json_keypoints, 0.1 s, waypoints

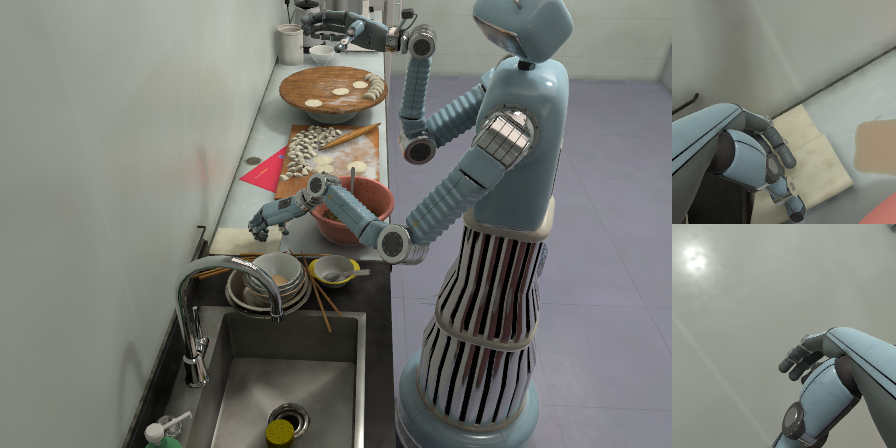R 517 1 1360, 53 82 -19, 84 -50 19, 108, tips 16 23 126, 25 155 127, 7 155 127, -11 156 122, -28 156 103. L 618 134 824, -2 -19 -98, -95 -30 7, 40, tips 16 -61 127, 25 -117 127, 6 -118 127, -11 -119 122, -27 -121 106. Camera 1 1304 1841, 28 -75 -60, -94 -35 0
{"right": {"points": [453.0, -98.2, 1382.3, 463.2, 32.9, 1347.6, 571.0, -31.5, 1372.4], "thumb": [16.1, 22.8, 126.3], "index": [24.9, 155.2, 127.3], "middle": [6.5, 155.1, 127.3], "ring": [-11.4, 155.8, 122.5], "little": [-28.0, 155.9, 103.0]}, "left": {"points": [619.6, 156.0, 942.4, 589.3, 124.8, 826.6, 646.1, 142.8, 822.3], "thumb": [16.4, -61.3, 127.1], "index": [24.8, -117.3, 127.2], "middle": [6.1, -117.8, 127.1], "ring": [-11.3, -118.5, 122.1], "little": [-27.2, -121.2, 105.8]}}

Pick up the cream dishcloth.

{"right": {"points": [453.0, -98.1, 1383.0, 463.1, 33.0, 1348.3, 571.0, -31.3, 1373.1]}, "left": {"points": [620.5, 156.1, 933.3, 589.3, 124.4, 817.9, 646.0, 141.9, 813.1], "thumb": [16.4, -60.8, 126.7], "index": [24.8, -116.9, 127.2], "middle": [6.1, -118.3, 126.8], "ring": [-11.3, -119.1, 122.1], "little": [-27.2, -121.7, 106.0]}}
